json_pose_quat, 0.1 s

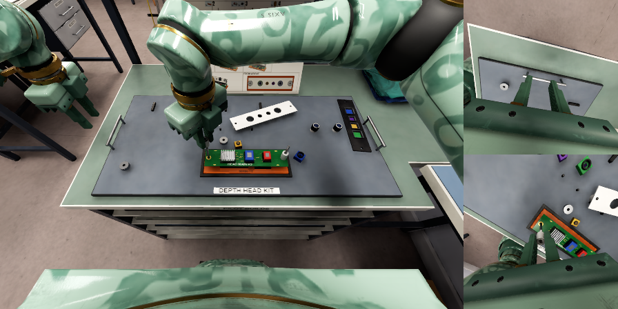R 417 62 122, 0 0 -100, 76 -65 0, 15. L 497 371 109, -1 1 -100, 100 0 -1, 33. Base. Head 0 58. Camera 172 0 453, 53 0 -85, 0 -100 0
{"right": {"position": [0.417, 0.062, 0.122], "rotation": [0.000, -0.908, -0.419, -0.002], "gripper": 0.015}, "left": {"position": [0.497, 0.371, 0.109], "rotation": [0.005, -0.707, -0.707, -0.001], "gripper": 0.033}, "base": [0.000, 0.000, 0.000], "head": [0.000, 1.013]}

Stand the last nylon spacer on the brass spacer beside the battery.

{"right": {"position": [0.416, 0.061, 0.115], "rotation": [-0.003, -0.908, -0.419, -0.001], "gripper": 0.000}, "left": {"position": [0.497, 0.370, 0.109]}, "head": [-0.002, 1.010]}
